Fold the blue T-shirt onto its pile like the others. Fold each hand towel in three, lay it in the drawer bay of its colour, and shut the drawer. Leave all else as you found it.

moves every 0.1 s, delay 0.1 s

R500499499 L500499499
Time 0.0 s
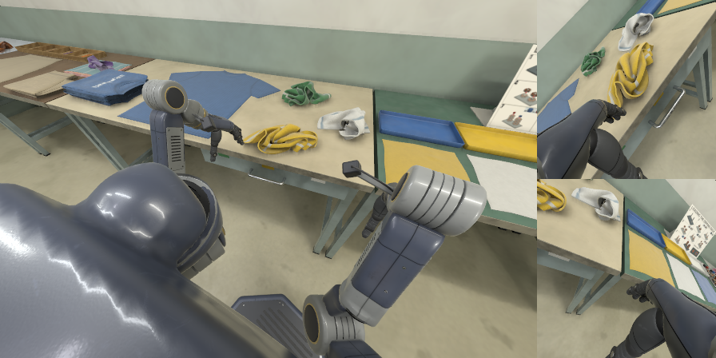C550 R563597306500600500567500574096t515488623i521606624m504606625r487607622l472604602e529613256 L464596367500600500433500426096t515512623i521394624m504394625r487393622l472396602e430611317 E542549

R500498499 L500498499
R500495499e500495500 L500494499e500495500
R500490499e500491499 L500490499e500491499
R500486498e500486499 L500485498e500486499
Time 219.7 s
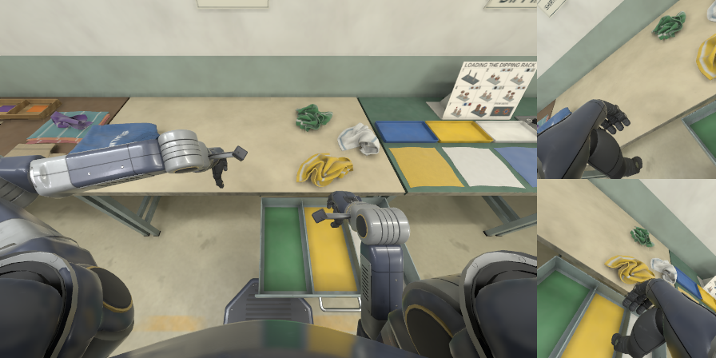C555 R548633310500600500509500600047t515516624i520578626m504577626r488578621l472581610e552631225 L463614336503600496503496400052t515487625i521419625m504420625r487419622l472418609e385561290 E500554

L525482505507514496500e512538505
L522480506508513496500e514541504
Re499501502 L520479507508513496500e517544502
L515479507508512497500e521546499
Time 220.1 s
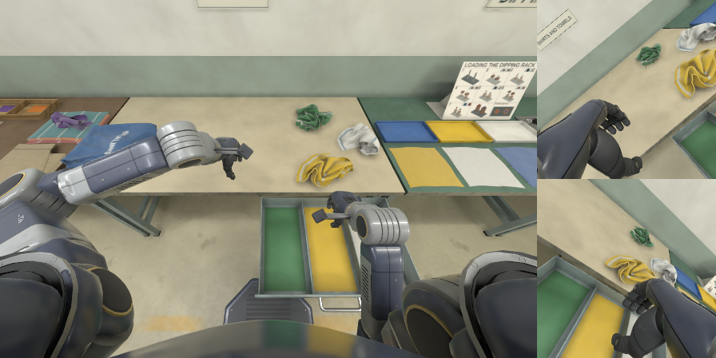C555 R548632310500600500509500600047t515516624i520578626m504577626r488578621l472581610e552631226 L474605339509599505482506402052t515487625i521419625m504420625r487419622l472418609e390577293 E500554

L509481508509510497500e524547495
L502486508508508497500e526547492
L496491508507506498500e528546488
L490497508506504500500e531543485
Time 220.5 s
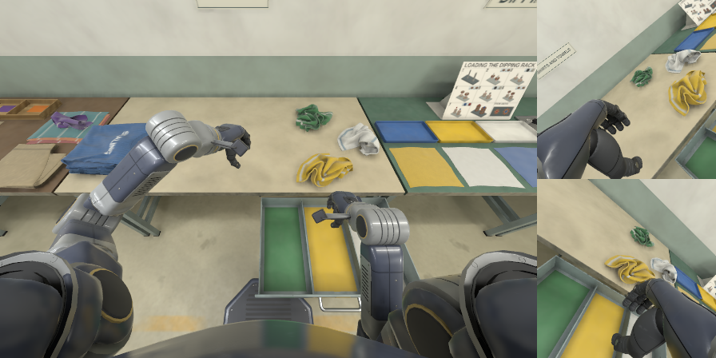C555 R548632310500600500509500600047t515516624i520578626m504577626r488578621l472581610e552631226 L478597343516598515467519407052t515487625i521419625m504420625r487419622l472418609e400598291 E500554

L485503506504503501500e532540481
L481511504502502502500e532537478
L478518501501501503500e531533476
L476524498499500504500e530529474
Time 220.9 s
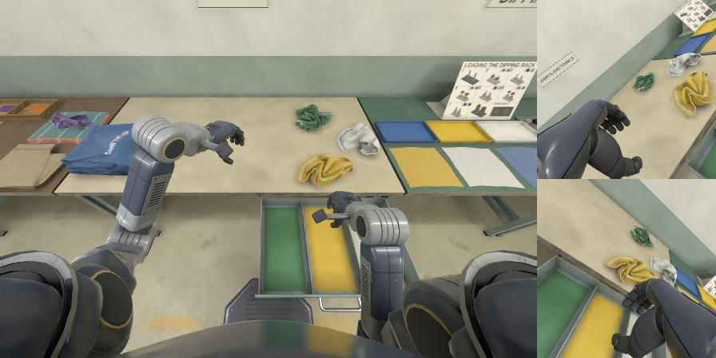C555 R548633310500600500509500600047t515516624i520578626m504577626r488578621l472581610e552631225 L472599347516597520463525410052t515487625i521419625m504420625r487419622l472418609e414616283 E500554

L476529494497500505500e529524473
L476532491495500505500e527520472
L477533487494501505500e525516473
L479533485494501505500e522513475
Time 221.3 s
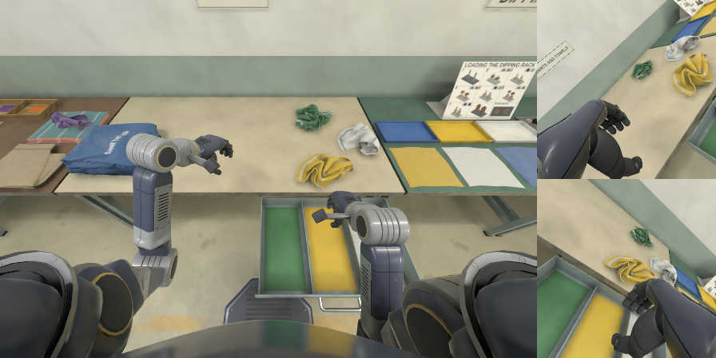C555 R548632310500600500509500600047t515516624i520578626m504577626r488578621l472581610e552631226 L461612345510598515461518410052t515487625i521419625m504420625r487419622l472418609e427627270 E500554

L482531484494501505500e518510477
L485528483494501505500e515507480
L487524484494501504500e512505483
L490518487495501503500e509503488
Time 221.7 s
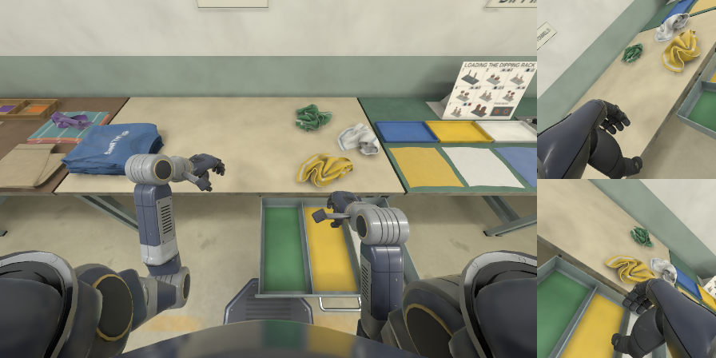C555 R548632310500600500509500600047t515516624i520578626m504577626r488578621l472581610e552631226 L452626338503600506459507409052t515487625i521419625m504420625r487419622l472418609e436632260 E500554

L493513490497501502500
L496507494498501502500
L498502497499500501500
hold
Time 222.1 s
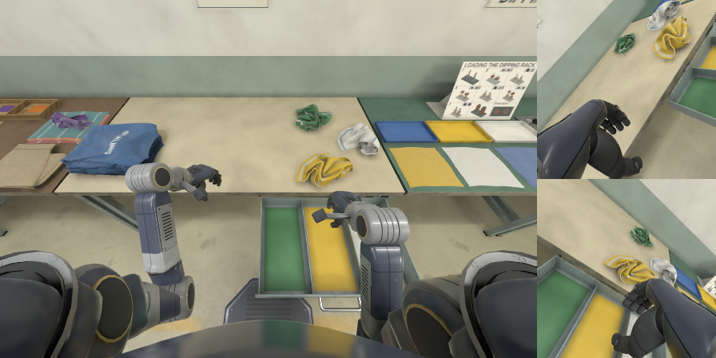C555 R548632310500600500509500600047t515516624i520578626m504577626r488578621l472581610e552631226 L449632333500600500457500410052t515487625i521419625m504420625r487419622l472418609e439633255 E500554

hold
hold
B502503496
B507508487
B513513477
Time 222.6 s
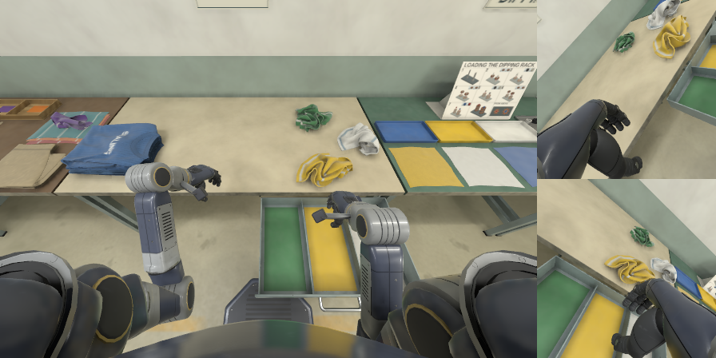C555 R548632311500600500509500600047t515516624i520578626m504577626r488578621l472581610e552631226 L448632333500600500457500410052t515487625i521419625m504420625r487419622l472418609e438633255 E500554

B518519467
B523525458
B528529450
B532533443
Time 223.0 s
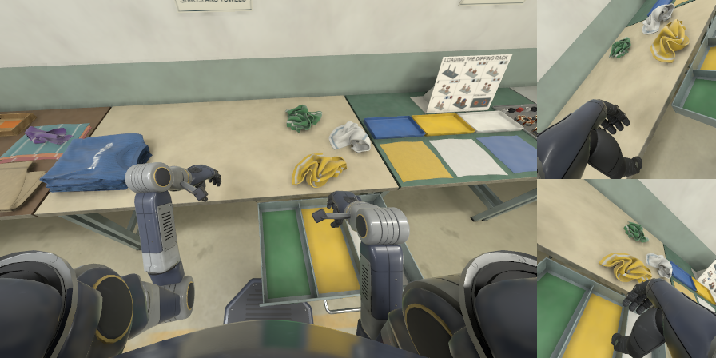C555 R548632311500600500509500600047t515516624i520578626m504577626r488578621l472581610e551631226 L448632333500600500457500410052t515487625i521419625m504420625r487419622l472418609e438633256 E500554

B536536437
B539539431
B541541427
B543543424
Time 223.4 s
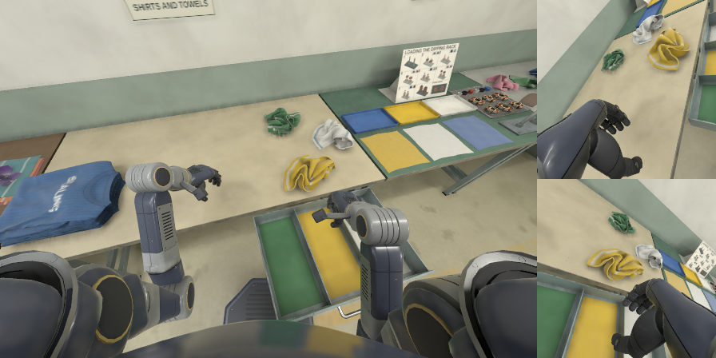C555 R548632311500600500509500600047t515516624i520578626m504577626r488578621l472581610e552631227 L448632334500600500457500410052t515487625i521419625m504420625r487419622l472418609e439633256 E500554

B545544422
B545544422
B544543423
B543542425
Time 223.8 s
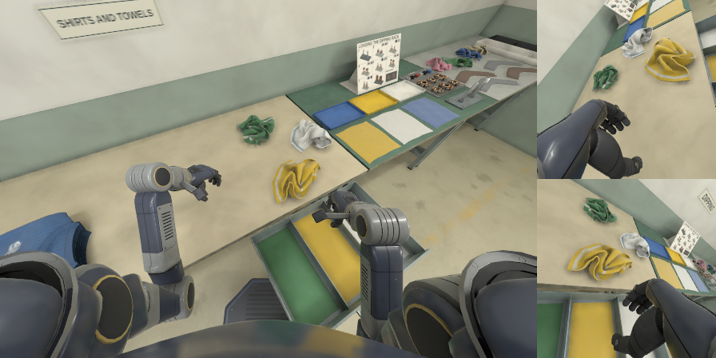C555 R549632311500600500509500600047t515516624i520578626m504577626r488578621l472581610e553631226 L449632333500600500457500410052t515487625i521419625m504420625r487419622l472418609e439633256 E500554

B541540428
B538538433
B534535439
B530531446
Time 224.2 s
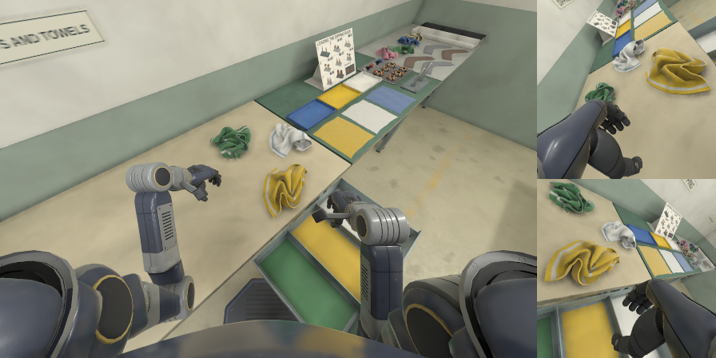C555 R549632310500600500509500600047t515516624i520578626m504577626r488578621l472581610e553631226 L449633333500600500457500410052t515487625i521419625m504420625r487419622l472418609e439633255 E500554

B526527453
B521523461
B516517470
B510511480
